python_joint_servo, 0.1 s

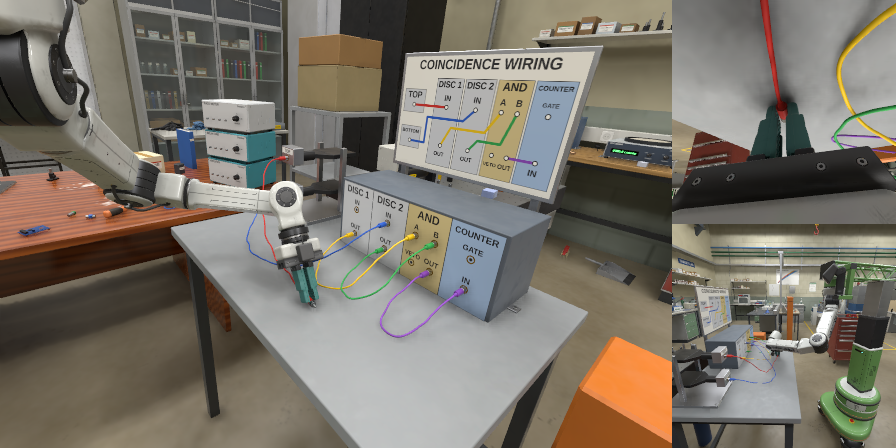R joints -51 56 102 95 -85 -71 71, 695 -162 18, -21 -48 -85, 91 -41 0, 12. Torso joints 511. Base. Camera 186 -531 457, 79 48 -39, 54 -84 5
arm.servo_j([-0.887, 0.979, 1.777, 1.656, -1.481, -1.232, 1.242])
arm.gripper.move(0.012)
torso.move(0.511)
base.move(0.000, 0.000, 0.000)

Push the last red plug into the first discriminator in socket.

arm.servo_j([-0.887, 0.978, 1.776, 1.656, -1.480, -1.231, 1.242])
arm.gripper.move(0.000)
